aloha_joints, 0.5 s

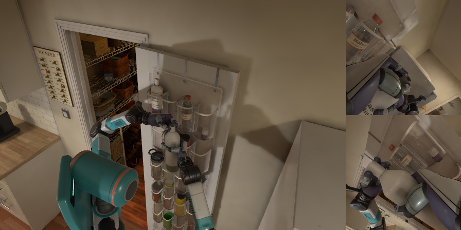R joints 72 12 -51 112 82 -38 92, 340 224 1677, -61 79 1, 79 61 0, 42, tips 15 15 121, 20 80 123, 3 65 123, -13 71 120, -28 97 101. L joints 136 93 -88 131 111 -36 101, 352 202 1772, 20 -98 0, -98 -20 0, 19, tips 15 -30 122, 24 -64 123, 6 -64 123, -8 -29 72, -17 -31 64. Torso joints 751. Camera 89 -592 2395, 26 79 -55, 95 -30 2
[2.371, 1.621, -1.540, 2.286, 1.931, -0.635, 1.764, 0.20, 0.015, -0.030, 0.122, 0.024, -0.064, 0.123, 0.006, -0.064, 0.123, -0.008, -0.029, 0.072, -0.017, -0.031, 0.064, 1.264, 0.203, -0.887, 1.947, 1.435, -0.667, 1.607, 0.45, 0.015, 0.015, 0.121, 0.020, 0.080, 0.123, 0.003, 0.065, 0.123, -0.013, 0.071, 0.120, -0.028, 0.097, 0.101, 0.751]

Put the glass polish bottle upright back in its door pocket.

[2.371, 1.622, -1.540, 2.287, 1.933, -0.635, 1.763, 0.04, 0.017, -0.050, 0.114, 0.022, -0.052, 0.120, 0.005, -0.054, 0.119, -0.008, -0.028, 0.065, -0.016, -0.030, 0.058, 1.262, 0.204, -0.886, 1.948, 1.437, -0.666, 1.607, 0.50, 0.015, 0.013, 0.122, 0.020, 0.082, 0.123, 0.003, 0.067, 0.123, -0.013, 0.074, 0.119, -0.028, 0.099, 0.099, 0.751]
